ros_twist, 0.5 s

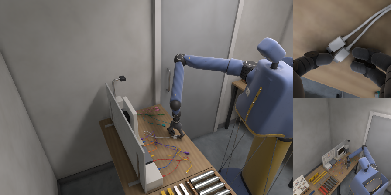R 646 -181 6, -3 -3 -100, 68 -73 0, 36, tips 0 -30 159, 15 28 160, -15 28 160. Base. Camera 974 1208 1389, -4 -83 -56, -100 7 -3

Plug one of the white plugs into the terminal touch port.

twist: {linear: {x: -0.001, y: 0.000, z: -0.002}, angular: {x: 0.00, y: 0.00, z: 0.00}}
gripper: {position: 0.036}
thumb: {thumb_x: 0.000, thumb_y: 0.000, thumb_z: 0.000}
index: {index_x: 0.000, index_y: 0.000, index_z: 0.000}
middle: {middle_x: 0.000, middle_y: 0.000, middle_z: 0.000}
cmd_vel: {linear: {x: 0.000, y: 0.000}, angular: {z: 0.000}}
